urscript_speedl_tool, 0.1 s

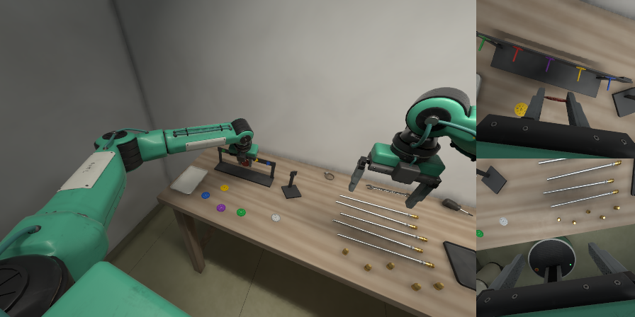R 341 347 304, 0 100 0, 91 0 -42, 110. L 31 531 644, 10 94 32, 95 0 -30, 37. Camera 650, 0 62 79, 100 0 0

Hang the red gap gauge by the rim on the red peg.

speedl(in_tool([0.000, 0.000, 0.000, 0.00, 0.00, 0.00]), a=5) # right
rq_move(0) # right
speedl(in_tool([0.036, -0.202, 0.077, -0.13, -0.05, 0.31]), a=5) # left
rq_move(191) # left
